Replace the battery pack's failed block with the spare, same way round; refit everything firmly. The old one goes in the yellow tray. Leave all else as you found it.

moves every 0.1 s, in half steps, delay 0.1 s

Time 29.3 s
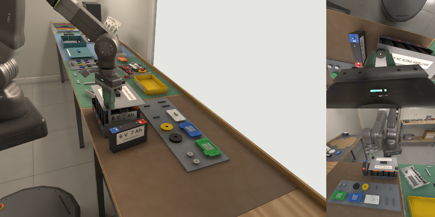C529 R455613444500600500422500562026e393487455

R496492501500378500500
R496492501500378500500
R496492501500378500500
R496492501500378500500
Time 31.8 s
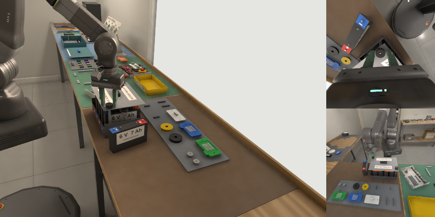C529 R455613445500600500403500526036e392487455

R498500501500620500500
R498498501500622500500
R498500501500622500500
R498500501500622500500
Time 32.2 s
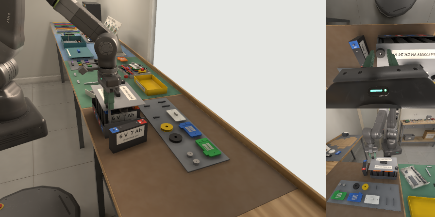C529 R455613445500600500459500591036e392487455

R496500501500622500500
R498498501499622498500
R498498501499620498500
R498498501502620499500
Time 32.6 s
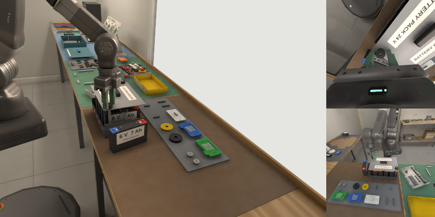C529 R455613445500600499546500589036e392487455

R498500501502622499500
R498500501500622500500
R498500501500622500500
R498498501500622500500
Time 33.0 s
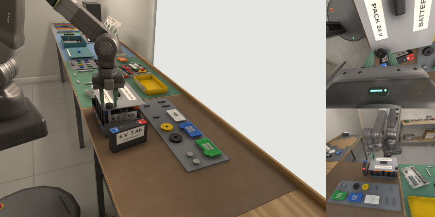C529 R455613445500600500598500519036e392487455

R497498499500594500463
R498500501499546498500
R498500501
R498498501500502500500
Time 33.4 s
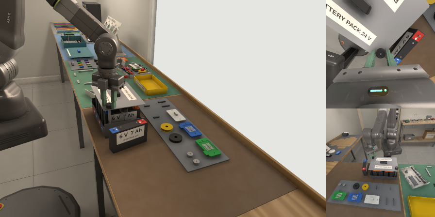C529 R455613445500600500594500466027e393487455

hold
hold
R496498501500472500500
R496496501500424500500
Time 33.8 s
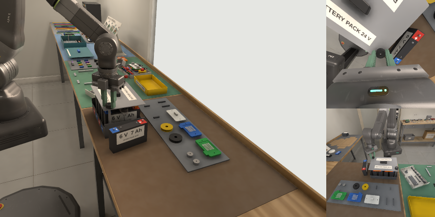C529 R455613445500600500594500467026e393487455

R496494501500390500500
R496494501500380500500
R496492501500380500500
R496492501500378500500
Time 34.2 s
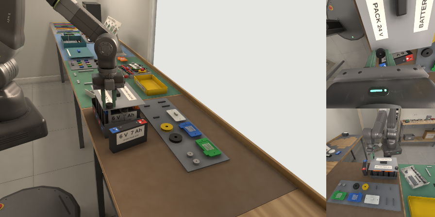C529 R455613445500600500590500543026e392487455

R496492501500378500500
R496492501500378500500
R496492501498378501500
R496492501498378501500
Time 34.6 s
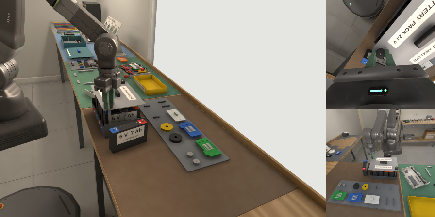C529 R455613445500600500522500598026e392487455

R496492501500378500500
R496492501500378500500
R496492501498378501500
R496492501498380501500
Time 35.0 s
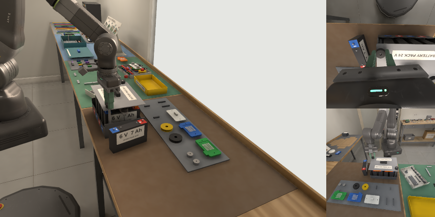C529 R455613445500600500437500578026e392487455

R496492501498380501500
R496492501500378500500
R496492501500378500500
R496492501500378500500
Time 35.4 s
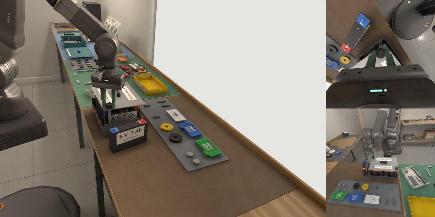C529 R455613445500600500400500500026e392487455

R496492501500378500500
R498498501500378500500
R498500501500378500500
R498498501500378500500
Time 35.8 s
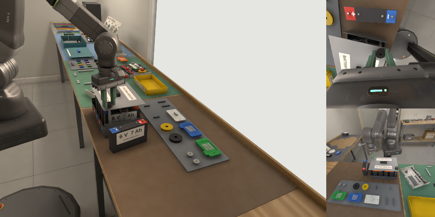C529 R455613445500600500438500422026e392487455

R498498501500406500500
R498498501500454500500
hold
hold
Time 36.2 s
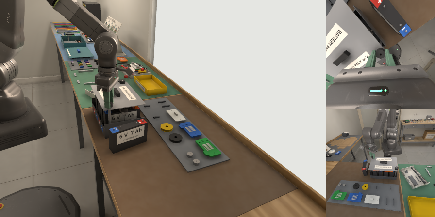C529 R455612445500600500487500401026e392487455

R498486501
R495472504
R481468525499514498500
R464474550500530500500
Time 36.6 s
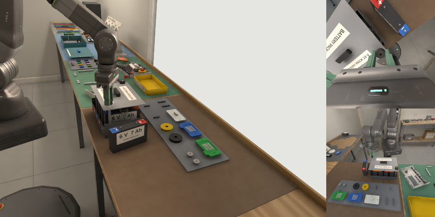C529 R455609445500600500486500401026e390486455

R447484580500548500500
R436492596500562500500
R432496604502574499500
R431498602502582499500
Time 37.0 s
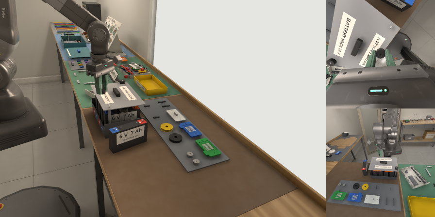C529 R443606463500600499450499414026e379482459

R433500599503586501500
R435500599503588501500
R438500595502588499500
R439502593500586500500
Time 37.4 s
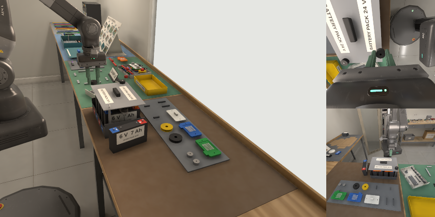C529 R429606484501600499408500461026e369481462

R441510592503586501500
R440522590503588501500
R443542585503588501500
R447562580503586501500
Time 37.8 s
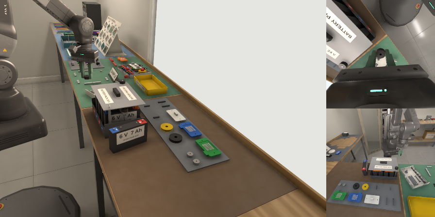C529 R417609503501600499403501523026e366481468

R459586565503584501500
R470604548501582502500
R483612529500574500500
R490610514502562499500
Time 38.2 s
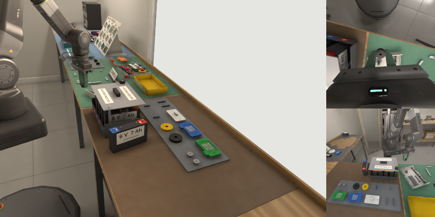C529 R409628516500600499434501575026e372487486

R495590504502540499500
R500564500502522499500
R501540497
R499526496
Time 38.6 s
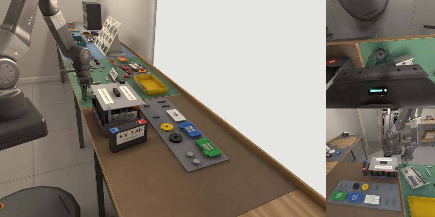C529 R408646517500600500456500590026e381498505

R499512498
hold
hold
R499502498500500500514
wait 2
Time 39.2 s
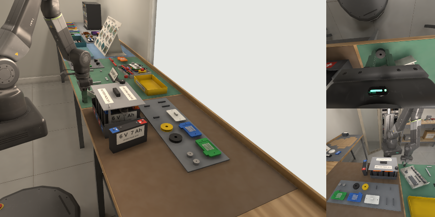C529 R408648517500600500456500590026e383501507

hold
hold
hold
R500480500
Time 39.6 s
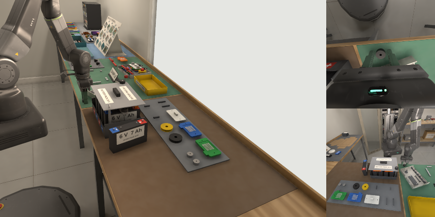C529 R408649517500600500456500590040e383501508

R500448500
R499418498500512500500
R501398496500536500500
R508396497500558500500
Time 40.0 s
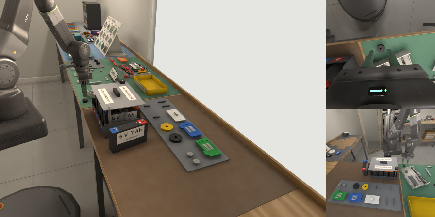C529 R408636517500600500462500592040e378494499

R516406497500576500500
R523420494500586500500
R532432493500588500500
R540442493500588500500
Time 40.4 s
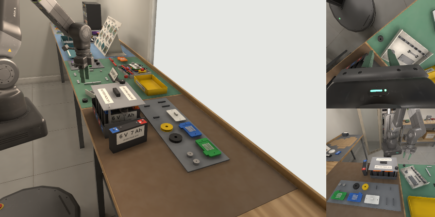C529 R412617516500600500518500598040e370485482

R546450493500588500500
R552460491500588500500
R556470489500588500500
R560478490500588500500
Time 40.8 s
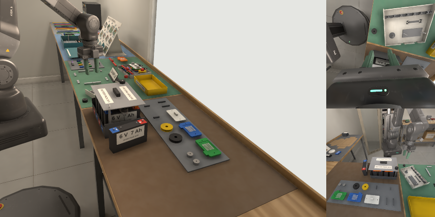C529 R422607515500600500574500567040e369483475

R562484489500588500500
R566488488499588498500
R568490487499588498500
R572492488500588500500
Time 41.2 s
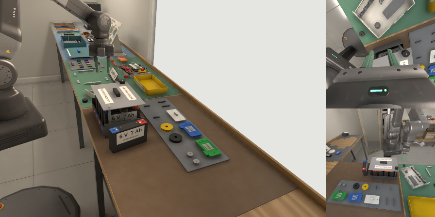C529 R436604512500600500600500508040e375484476

R576494487502588499500
R578500486499584498500
R573508485499574498500
R554510490499552498500
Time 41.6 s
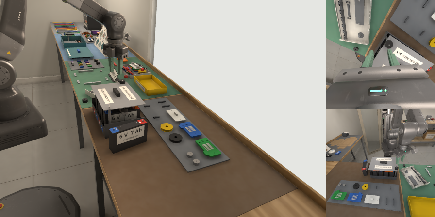C529 R452603510500600500585500448040e385488478

R526504495
hold
R497498499500500500500
hold
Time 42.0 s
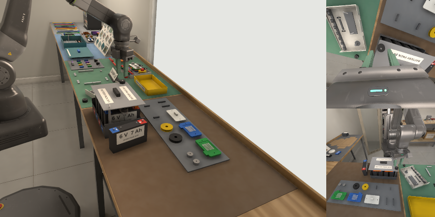C529 R458604509500600500576500434040e390490479

hold
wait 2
R497498497
hold
hold
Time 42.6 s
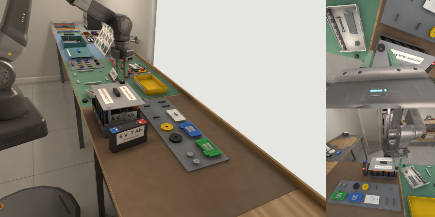C529 R458604509500600499575500434040e390490479

R497498499
hold
R497502499
R499526498
R501548497
R499548498
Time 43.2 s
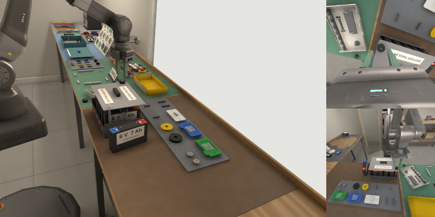C529 R458606508500600500575500434040e391491480

R497532499502500499460
R497514499
R497504499
hold
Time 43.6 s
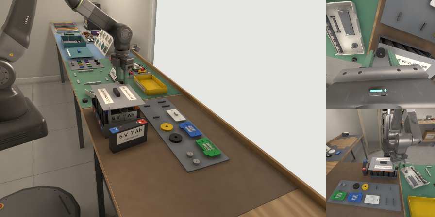C529 R458614508500600500575500434040e394493482

hold
hold
R498498501499492498500
R498498501499450498500
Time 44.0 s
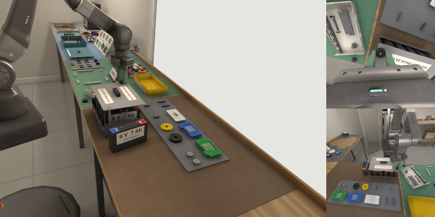C529 R458614508500600500575500434026e394493482

R498496501500404500500
R498494501500382500500
R498494501500378500500
R496494501499378498500
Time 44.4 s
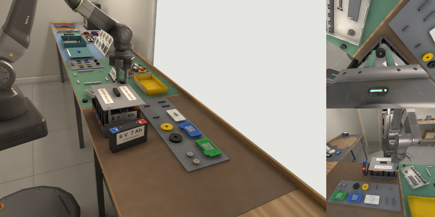C529 R458614508500600500599500486026e394493482

R496494501499378498500
R496494501500378500500
R496494501500378500500
R496494499500378500500
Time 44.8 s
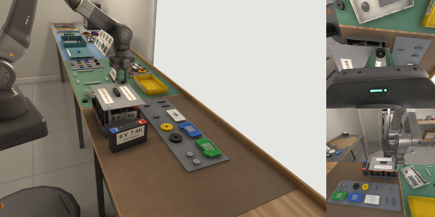C529 R458614508500600500573500568026e394493482

R496494499500376500500
R494494500500376500500
R494494500500378500500
R494494500498378501500
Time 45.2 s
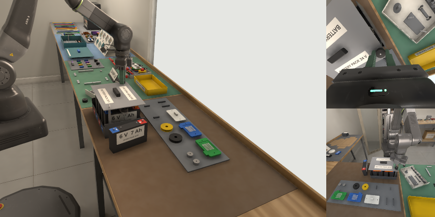C529 R459614508500600500492500600026e394493482

R495494498497378499500
R495494498499378498500
R495494498497378499500
R495494498497376499500
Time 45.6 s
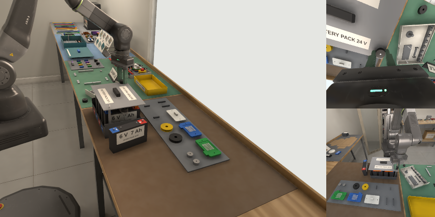C529 R458614509500600501417500556026e394493482

R495494498498376501500
R497494497498378501500
R497494497499378498500
R497494497499378498500
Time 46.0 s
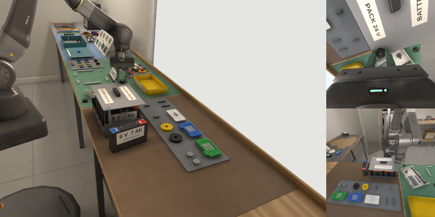C529 R458614509500600500405500470026e394493482

R497494497499378498500
R497494497499378498500
R499494498499376498500
R499494498499376498500
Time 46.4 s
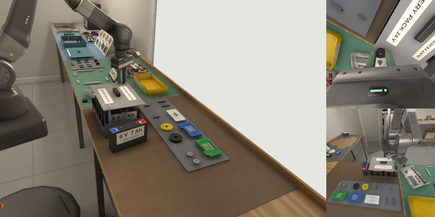C529 R458614509500600500464500407026e394493482

R499494498499386498500
R499494498499428498500
hold
hold
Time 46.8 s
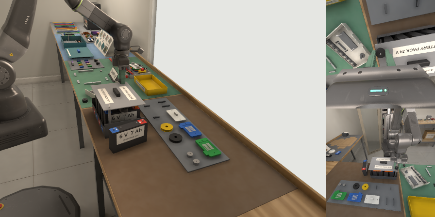C529 R458614508500600500538500407026e394493482

hold
R498494501500500500511
hold
hold
hold
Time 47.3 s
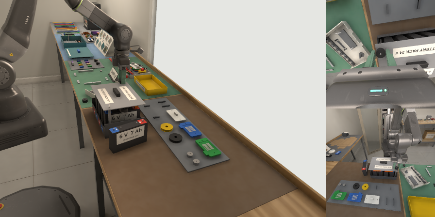C529 R458614508500600500539500408037e394493482

hold
hold
R499500498500526500500
R497498497500574500500
R497498499500608500500
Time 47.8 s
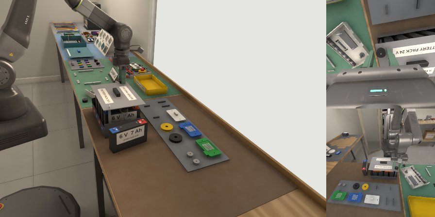C529 R458613509500600500533500406037e394493482

R497498499500620500500
R497500499500622500500
R497500499500622500500
R497500499500622500500
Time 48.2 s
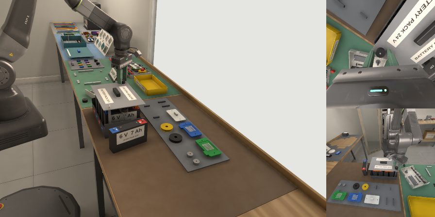C529 R458613508500600500451500413037e394493482

R499500498500622500500
R499498498500622500500
R498498501500622500500
R498498501500620500500
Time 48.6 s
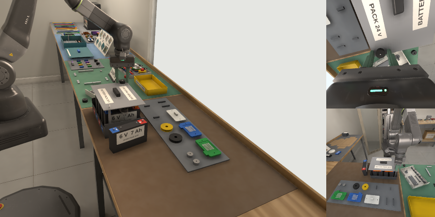C529 R458614508500600500401500484037e394493482

R497500499500620500500
R499500498500622500500
R497498499500622500500
R497498499502622499500
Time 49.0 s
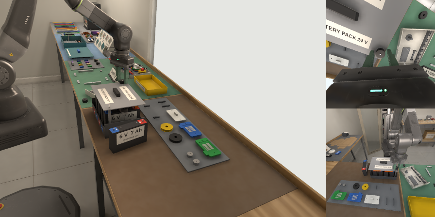C529 R458614508500600500426500567037e394493482

R497498499502622499500
R497500499500622500500
R497500499500620500500
R497500499500620500500
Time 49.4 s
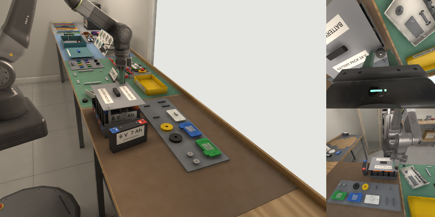C529 R458614508500600500506500600037e394493482

R499498498500622500500
R500498500500622500500
R498500501502622499500
R497500499502622499500
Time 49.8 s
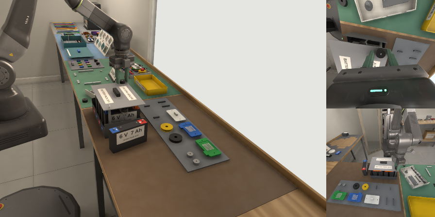C529 R458614508500600500582500558037e394493483

R497498499500622500500
R497498499500594500463
R497498499500546500500
hold
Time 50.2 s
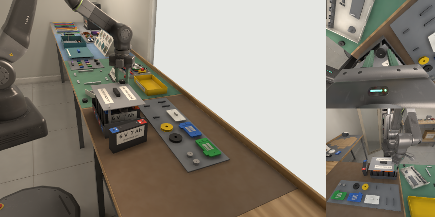C529 R458614508500600500598500479037e394493483

hold
R497498499500500500500
hold
R497498499500472500500
R497496499500424500500
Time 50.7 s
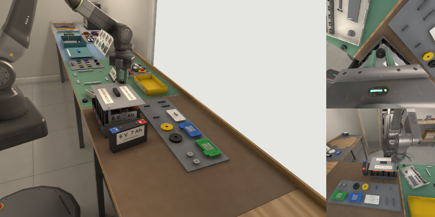C529 R458614508500600500596500473026e394493482

R497496499499392498500
R497494499499380498500
R496494499500378500500
R496494499500378500500
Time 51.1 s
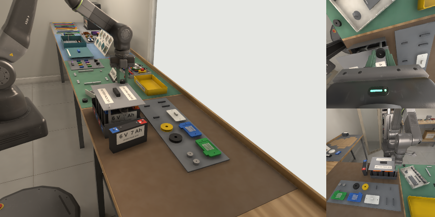C529 R458614508500600500591500541026e394493482

R496494499499378498500
R496494499499378498500
R496494499500380500500
R496494499500380500500
